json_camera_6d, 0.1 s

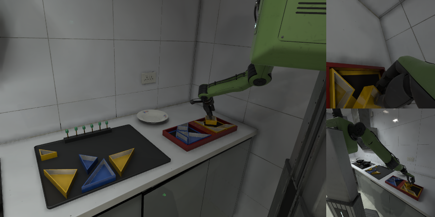R 289 51 1232, 34 89 30, 15 -37 92, 0, tips 14 40 124, 23 54 125, 6 54 125, -10 43 56. Base. Camera 550, 6 -93 -36
{"arm": {"position": [0.289, 0.051, 1.232], "rotation": [-0.928, 0.265, 0.261, 0.152, -0.369, 0.917], "gripper": 0.000, "thumb": [0.014, 0.040, 0.124], "index": [0.023, 0.054, 0.125], "middle": [0.006, 0.054, 0.125], "ring": [-0.010, 0.043, 0.056]}, "base": [0.000, 0.000, 0.000]}

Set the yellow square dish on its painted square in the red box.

{"arm": {"position": [0.289, 0.064, 1.237], "rotation": [-0.932, 0.260, 0.253, 0.154, -0.349, 0.924], "gripper": 0.000, "thumb": [0.016, 0.055, 0.119], "index": [0.022, 0.047, 0.122], "middle": [0.006, 0.048, 0.122], "ring": [-0.010, 0.043, 0.056]}, "base": [0.000, 0.000, 0.000]}
